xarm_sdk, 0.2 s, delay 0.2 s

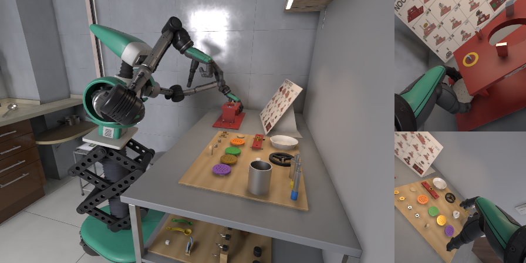R 472 -235 326, 5 0 -100, 100 0 5, 96, tips 15 -12 123, 23 103 125, 6 106 125, -10 40 68, -21 39 60. L 676 483 27, 1 -1 -100, -97 25 -1, 65, tips 15 -6 124, 23 -86 125, 6 -86 125, -10 -43 56, -22 -42 51. Base. Camera 488 -1084 447, -5 94 -35, 100 5 0
right.set_servo_cartesian([471.6, -234.8, 326.0, 176.9, -0.2, 90.2])
right.set_gripper_position(850)
right.move_thumb(15.1, -11.8, 123.2)
right.move_index(23.2, 103.5, 124.8)
right.move_middle(5.9, 105.6, 125.3)
right.move_ring(-9.9, 39.8, 68.3)
right.move_little(-21.0, 38.7, 60.5)
left.set_servo_cartesian([675.8, 483.0, 27.4, -179.3, -0.7, -104.8])
left.set_gripper_position(574)
left.move_thumb(15.4, -5.9, 124.4)
left.move_index(23.3, -85.7, 125.5)
left.move_middle(6.0, -85.8, 125.2)
left.move_ring(-10.3, -42.9, 55.8)
left.move_little(-22.2, -42.0, 50.9)
base.move(0.0, 0.0, 0.0)

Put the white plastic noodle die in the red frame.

right.set_servo_cartesian([490.9, -261.2, 259.1, 177.8, -0.3, 78.8])
right.set_gripper_position(773)
right.move_thumb(15.3, -3.7, 124.7)
right.move_index(23.3, 97.5, 125.3)
right.move_middle(5.8, 100.8, 125.3)
right.move_ring(-9.7, 39.8, 66.0)
right.move_little(-21.1, 38.7, 59.5)
left.set_servo_cartesian([676.1, 482.9, 26.8, -179.1, -0.7, -104.8])
left.set_gripper_position(616)
left.move_thumb(15.3, -2.9, 124.3)
left.move_index(23.4, -88.5, 125.5)
left.move_middle(5.9, -88.4, 125.2)
left.move_ring(-10.6, -42.3, 56.3)
left.move_little(-21.8, -42.1, 51.1)
